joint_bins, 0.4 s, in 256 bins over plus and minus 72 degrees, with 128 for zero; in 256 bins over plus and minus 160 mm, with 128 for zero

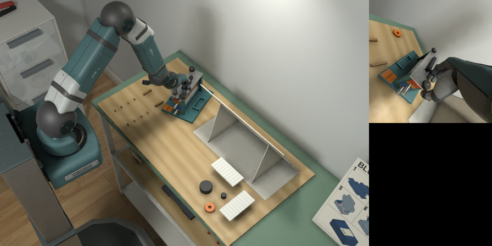R joints -12 48 117 -23 -19, 574 115 143, 10 -18 -98, 89 46 1, 33, tips 15 23 124, 21 71 125, 4 71 125. Torso joints 855. Base. Camera -62 -895 1467, 33 52 -78, 83 -56 -2

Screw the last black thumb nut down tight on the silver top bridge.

128 128 128 128 127 65 129 131 128 128 124 128 128 124 128 128 128 128 128
